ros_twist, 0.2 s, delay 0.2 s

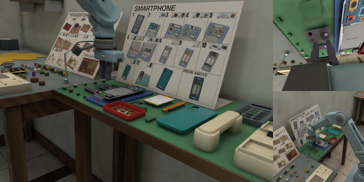R 580 4 52, 0 0 -100, 0 -100 0, 19. Camera 104 -597 222, 70 66 -28, 69 -72 4

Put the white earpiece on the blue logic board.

twist: {linear: {x: -0.096, y: 0.156, z: -0.022}, angular: {x: 0.00, y: 0.00, z: 0.00}}
gripper: {position: 0.019}
